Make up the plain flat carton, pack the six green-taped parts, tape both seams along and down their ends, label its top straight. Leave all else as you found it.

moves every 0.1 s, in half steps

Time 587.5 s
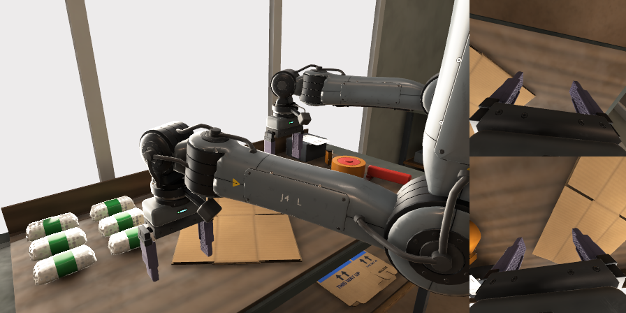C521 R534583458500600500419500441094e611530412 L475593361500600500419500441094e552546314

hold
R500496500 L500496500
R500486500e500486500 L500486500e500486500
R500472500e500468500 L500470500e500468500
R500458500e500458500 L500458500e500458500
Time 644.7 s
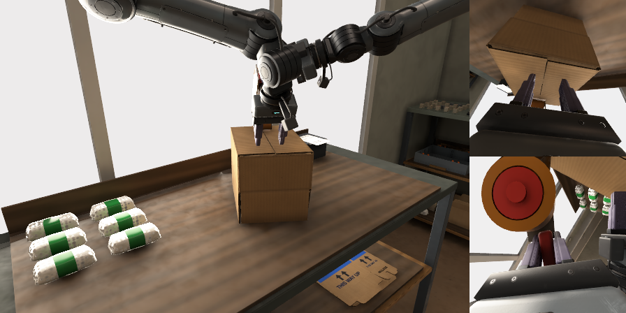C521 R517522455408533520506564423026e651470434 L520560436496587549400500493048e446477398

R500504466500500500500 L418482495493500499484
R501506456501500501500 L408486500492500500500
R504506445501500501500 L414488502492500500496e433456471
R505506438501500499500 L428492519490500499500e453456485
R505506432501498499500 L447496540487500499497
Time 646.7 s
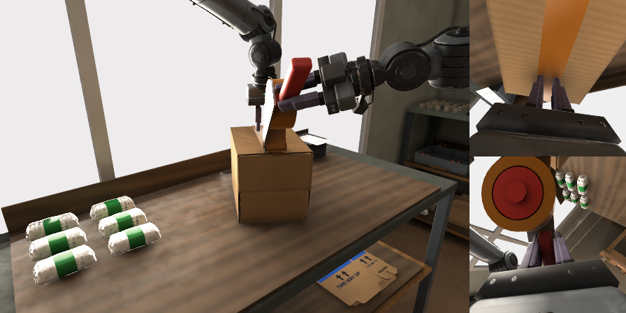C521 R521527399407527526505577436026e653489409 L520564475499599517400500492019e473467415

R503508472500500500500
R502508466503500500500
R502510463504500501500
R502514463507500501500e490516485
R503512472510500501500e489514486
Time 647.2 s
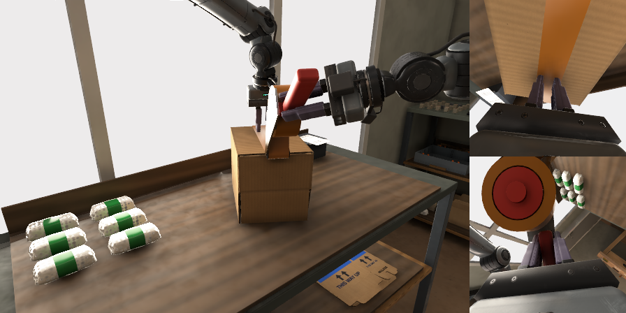C521 R522530390407526527505580440026e651493404 L520564475499599517400500492019e473467415

R501518484507500501500
R499520499504500501500
R497514511510500501500
R499504518516500501500
R502502513513500501500
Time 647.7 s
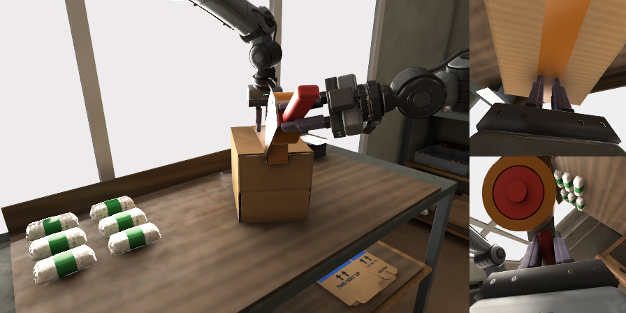C521 R522534389407524528504583445026e649495402 L520564475499598517400500492019e473467415

R500504511
R499516510
R499526510
R500530508
R502528510
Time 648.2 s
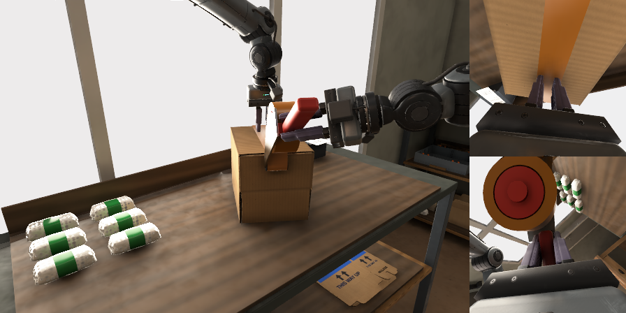C521 R522540389407523528504583445026e648496402 L520564475499598518400500492019e473467415

R500516514506502500500
R499502521500502500500
R498486531490500499500
R496472544480500497500
R495466551473500499500
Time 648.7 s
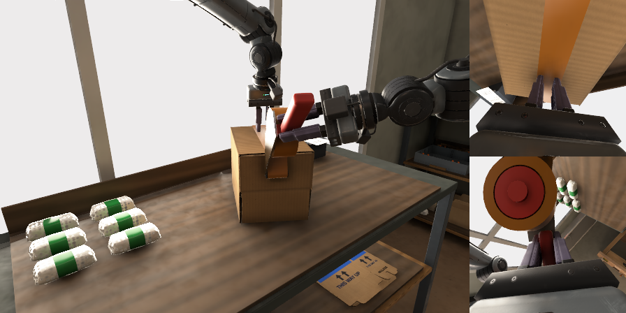C521 R522540394407529525505575434026e650493406 L520564475499598518400500492019e473467415

R496466550472500497500
R499474530476500499500
R500482511483500500500e506484523
R501490499492500500500 Le501498501
hold
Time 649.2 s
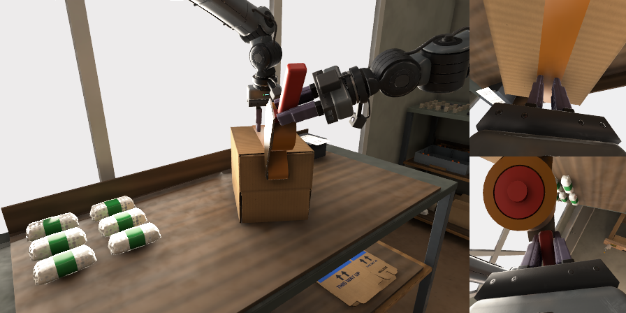C521 R521534401408535517507558419026e653487414 L520564475499598518400500492019e473467415

R500498497
hold
R500498497 L499508496
R503492483 L499500496
R510484470 L499492496
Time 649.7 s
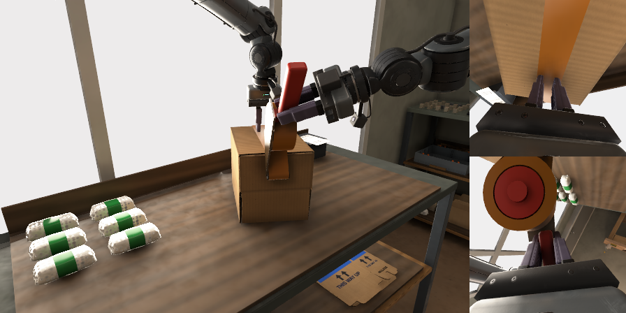C521 R521534399408535517507558419026e653487413 L520564475499598517400500492019e473466415

R545482471506496497500 L497476497
R583486486513490493500 L496466501
R612490500515486490500 L490468502500500497500
R619492507517484488500 L476474499500500494495
R616498519518482487500 L455484498501500490500
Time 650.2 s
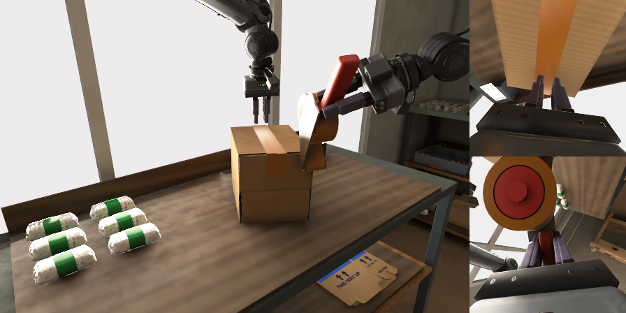C521 R544531396409540512519564426026e670467411 L517557475501598518400502492019e466463415

R605504533522480486500 L443494495501500487492
R590514554528476480500 L438496495501500484500
R577522576535470476500 L439496496501500484497e426492473
R566528593538466473500 L438496498501500484500e433492471
R563532601539466471500 L439496496501500484500
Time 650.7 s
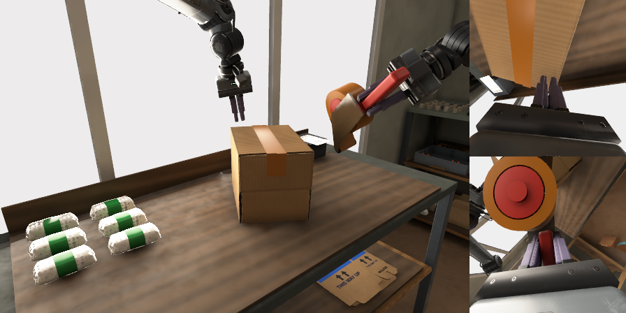C521 R569535412417556502549574453026e679441410 L501555473514597519402516493008e446463407

R559534603542464471500 L442498494500500483500
R559538603541466473500 L449498492501500482492
R556542600539468474500 L455498492503500480500
R556548594538468473500 L462500488501500479500
R553556591536468474500 L469502486500500475500
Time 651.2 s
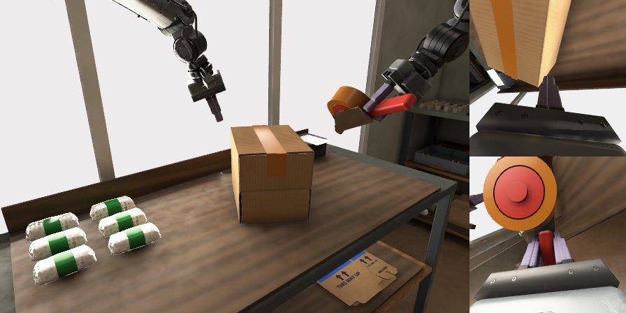C521 R585547439435576502576565501026e678440413 L487555471531593520406533493000e432464396

R550564586535470476500 L476502488503500472500
R548570583534472477500 L481502485504500470500
R546576579532474478500e473538533 L488502480502500469500
R545578580532474478500 L496504479502500466500
R545578580532474478500 L503504477502500463500
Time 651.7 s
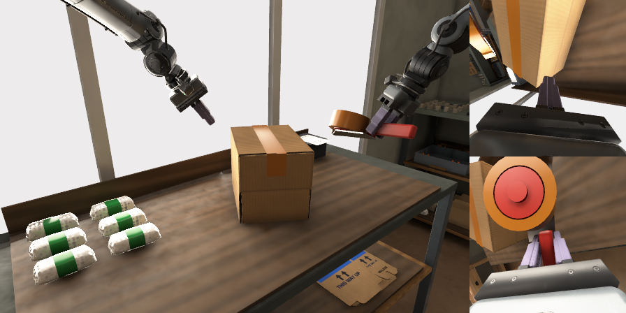C521 R598567462452587510582541540026e671451422 L483555466557579522420559494000e425468386

R546578576531474480500 L505504477502500463500
R546578576531474480500 L508504477504500462500
R545578577531474480500 L510506476504500462500
R542574574531474480500 L508504477502500463500
R535560562527480484500 L507502482502500469500
